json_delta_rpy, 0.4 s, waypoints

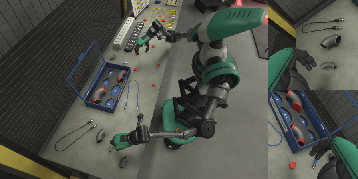R 488 -147 188, 2 0 -100, 94 33 2, 54, tips 15 12 124, 24 81 126, 6 81 126, -10 40 66, -21 39 60. L 584 535 130, 0 -1 -100, -100 5 0, 53, tips 15 -13 124, 23 -80 125, 6 -81 125, -10 -40 66, -22 -39 60. Base. Camera 511 830 1020, 2 -60 -80, -100 -4 0

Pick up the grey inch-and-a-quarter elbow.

{"right": {"position": {"x": -24.5, "y": -16.3, "z": 7.2}, "rotation": {"roll": 0.2, "pitch": 0.5, "yaw": 6.1}, "thumb": {"thumb_x": 0.0, "thumb_y": -0.6, "thumb_z": 0.0}, "index": {"index_x": 0.8, "index_y": -0.2, "index_z": -0.5}, "middle": {"middle_x": -0.2, "middle_y": 0.3, "middle_z": 0.2}, "ring": {"ring_x": 0.0, "ring_y": -0.2, "ring_z": -0.5}, "little": {"little_x": 0.2, "little_y": -0.1, "little_z": 0.1}}, "left": {"position": {"x": 1.8, "y": 2.7, "z": -0.6}, "rotation": {"roll": 0.5, "pitch": 0.1, "yaw": 0.3}, "thumb": {"thumb_x": 0.1, "thumb_y": 0.3, "thumb_z": 0.0}, "index": {"index_x": 0.0, "index_y": -0.2, "index_z": 0.0}, "middle": {"middle_x": 0.0, "middle_y": -0.2, "middle_z": 0.0}, "ring": {"ring_x": 0.0, "ring_y": 0.0, "ring_z": 0.1}, "little": {"little_x": 0.2, "little_y": 0.0, "little_z": 0.1}}}
